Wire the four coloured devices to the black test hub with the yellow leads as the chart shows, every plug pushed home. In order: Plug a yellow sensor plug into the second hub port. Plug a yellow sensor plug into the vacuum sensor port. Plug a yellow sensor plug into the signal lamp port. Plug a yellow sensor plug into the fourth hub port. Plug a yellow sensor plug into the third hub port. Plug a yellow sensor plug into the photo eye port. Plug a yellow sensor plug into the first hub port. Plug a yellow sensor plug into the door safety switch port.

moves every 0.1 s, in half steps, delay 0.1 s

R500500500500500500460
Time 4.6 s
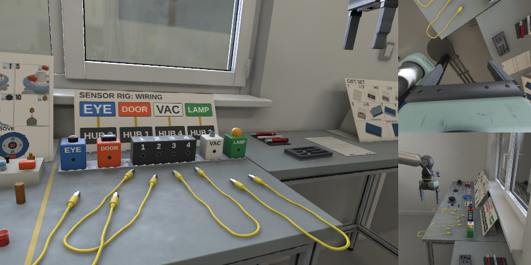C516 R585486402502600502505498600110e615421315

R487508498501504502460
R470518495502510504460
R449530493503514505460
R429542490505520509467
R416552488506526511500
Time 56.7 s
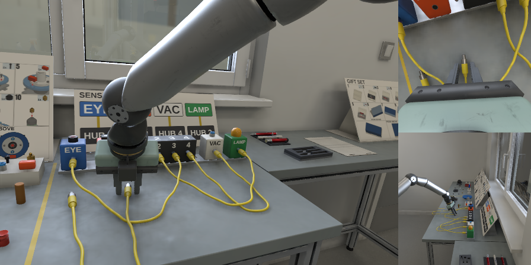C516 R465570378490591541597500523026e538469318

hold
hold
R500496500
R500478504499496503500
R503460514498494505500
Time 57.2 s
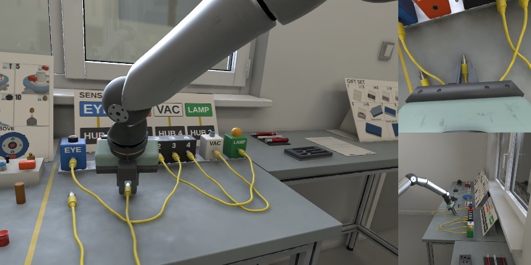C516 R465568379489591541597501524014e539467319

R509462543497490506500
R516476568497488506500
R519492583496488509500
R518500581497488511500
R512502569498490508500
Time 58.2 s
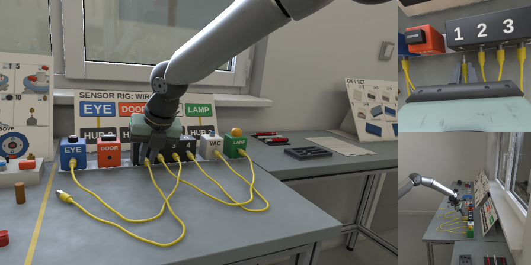C516 R469563404475590535592511536014e548465339

hold
hold
hold
R497498504503500501500
R495498507505500502500e499502503
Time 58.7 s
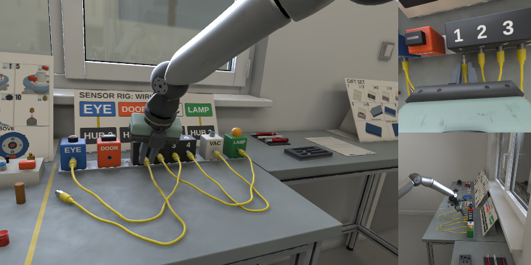C516 R469563405475590536592511536014e548465339

R494500510e499506507
R494500514
R493500517
R494500519
R492500523
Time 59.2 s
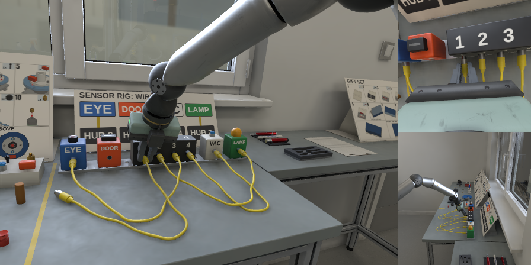C516 R468563408475589537592511537014e548467341

R490500524
R490500524
R494500514
R496500509
R499500503
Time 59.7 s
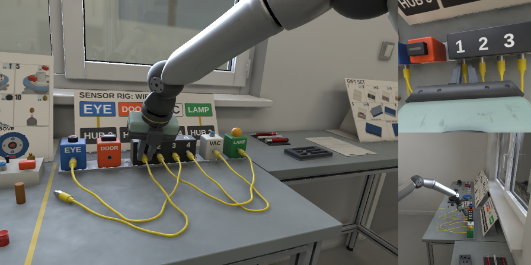C516 R467563409475590536592511537014e548469343

R500500500
R501498497
hold
hold
R501498497500500500512
hold
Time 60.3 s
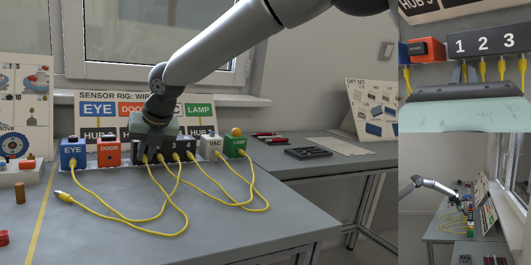C516 R467563409474589537592511537014e548468342

hold
hold
R501490497
R503470494
R497462481502494499500
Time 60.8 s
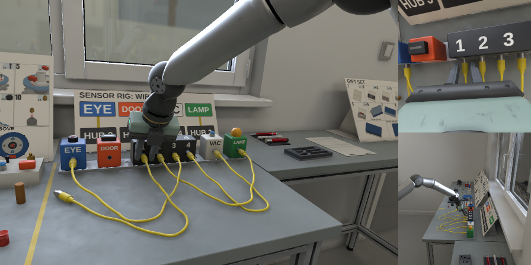C516 R467562408474589537592511537026e548467341

R482468462501486497500
R467482443503478496500
R461494435503470496500
R459502431503468496500
R459504431503468496500
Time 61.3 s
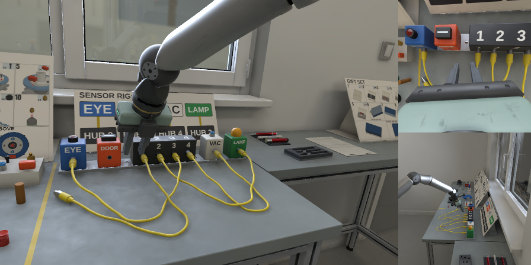C516 R460555395470589534584508554026e549462336

R457504428504468495500
R458504429504468495500
R458504429503468496500
R459504431503468496500
R463504434503470496500
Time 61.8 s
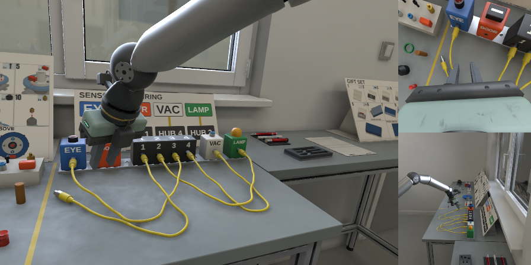C516 R449556378464589528566503575026e546464333

R467502443503474496500
R478502462501482497500
R488506482
R495504496500498500500
R497502499
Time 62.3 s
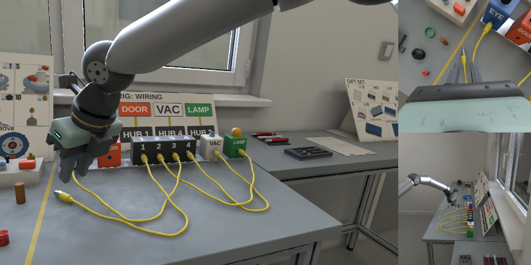C516 R441557365462590522550500587026e543467331

hold
hold
hold
R496516505500500500494
R488532507
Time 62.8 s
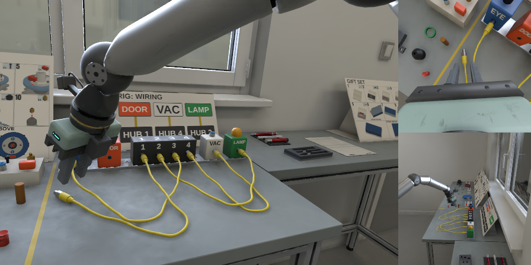C516 R441559365462590522549500587020e542468331

R482540509
R482538509
R484536508
R488532507
R493520504
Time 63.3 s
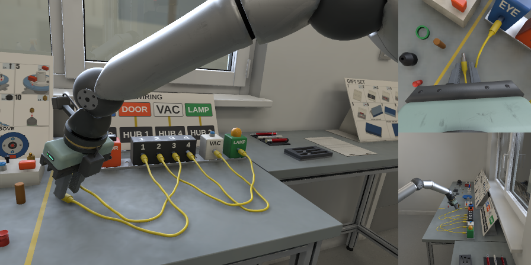C516 R436569368462590522549500587020e538478332

R496510502
hold
R498502501
hold
R500500500
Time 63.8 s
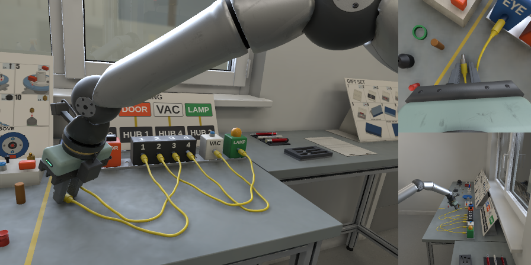C516 R436570368462590522549500587020e537480333

R500500500500500500480
hold
R500500500
hold
R500496500500502500500
R501478502497510504500
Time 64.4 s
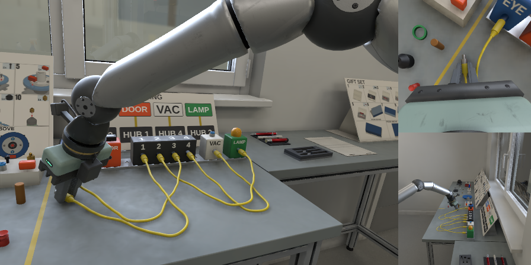C516 R436570368462590522550500587014e537479332

R503458505495520507500
R506446511491528509500e514466497
R508446516491532509500e516466500
R518460534491532509500e517470502
R528480544490532510500
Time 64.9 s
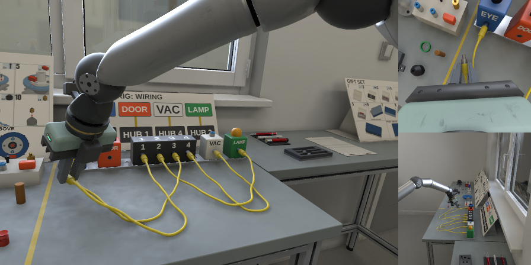C516 R437558371461588525568509573014e541471332

R533494553490532510500
R534498555491532509500
R532500556492532511500
R534502555492530511500
R529510550493526508500
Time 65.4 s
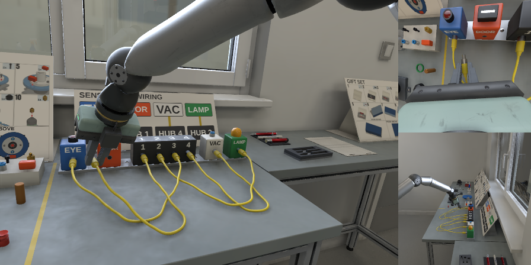C516 R447557386460587529585523548014e545467335

R524520546494522506500
R511528533495512503500
R499526523
R494518514
R494506510501500502500
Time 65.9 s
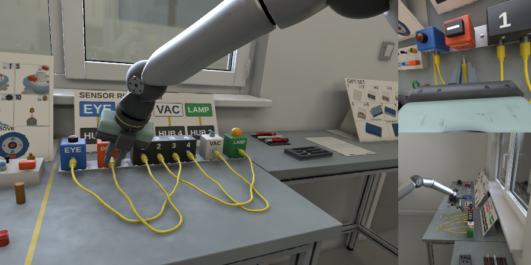C516 R450563395461587531589528535014e544471339

R497500506
R497500504
hold
hold
R497500504
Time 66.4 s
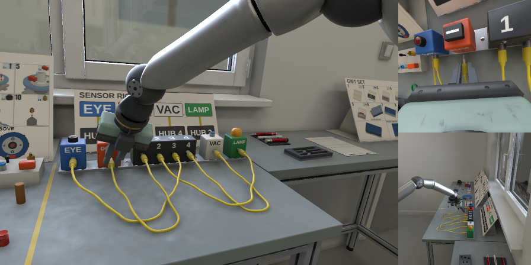C516 R450563397460586531589528535014e544472340

R496500509
R495500512
R493498513
R492500515
R492500518
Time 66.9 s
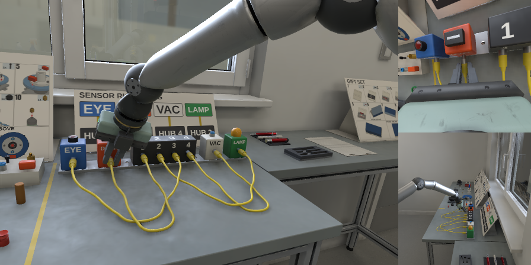C516 R448563399461587531589528535014e543475341

R492500523
R489500526503500501500
hold
hold
R496500509
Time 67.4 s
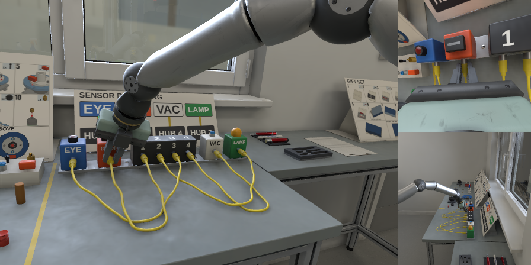C516 R448563401462587530590527535014e543477343

R497500504
R500500500
R499500498
hold
hold
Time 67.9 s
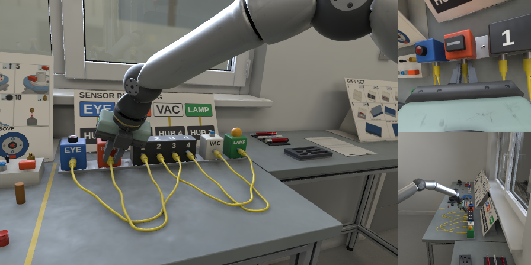C516 R448563401461586532589528535014e543476342

hold
hold
R501500497
hold
R500500496
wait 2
R500500496500500500515
hold
R500498500
hold
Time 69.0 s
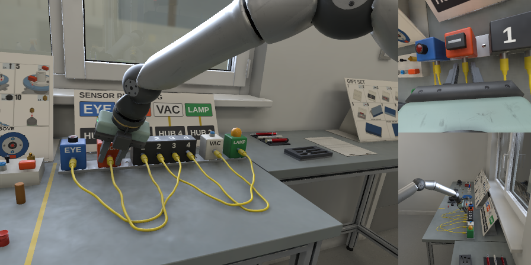C516 R447563400460586532589528535029e543475341

R502490499
R503472496
R504450491
R507440483499500498500
R515438469500500496500
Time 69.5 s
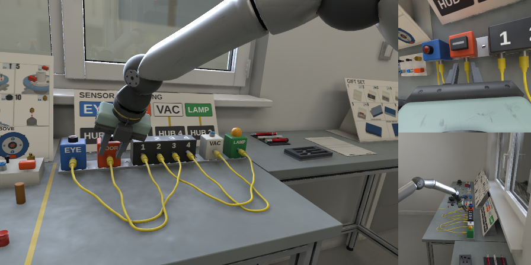C516 R448557400460586532589528535029e544472340

R522444452500498491500
R529450439501498488500
R530458437501500486500
R526464443502500487500e515464465
R519474458502500490500
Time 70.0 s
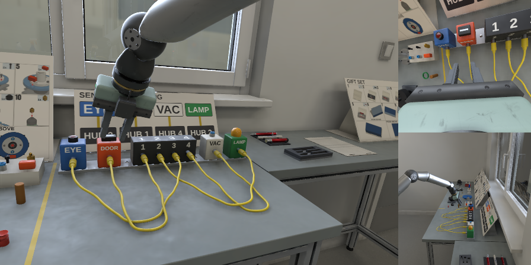C516 R454542386467589532591520536029e549458330

R512484476
R503494489
hold
R500502500
hold
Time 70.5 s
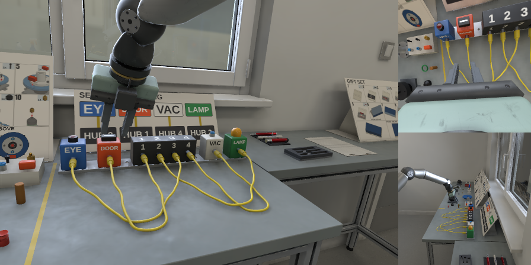C516 R457538380471590533592516536029e551454326

hold
hold
R501500502
hold
hold
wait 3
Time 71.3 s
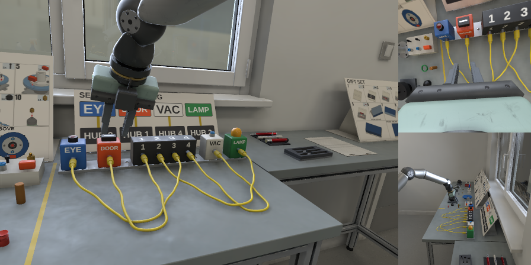C516 R457538380471590532592516537029e551454326

hold
hold
hold
hold
hold
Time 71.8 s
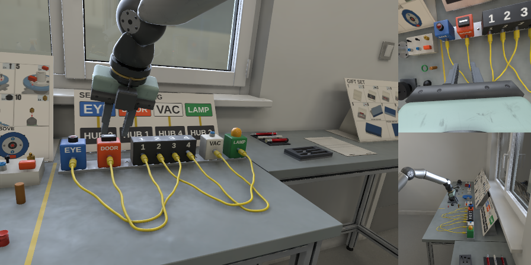C516 R457538380471590533592516537029e551454326

done
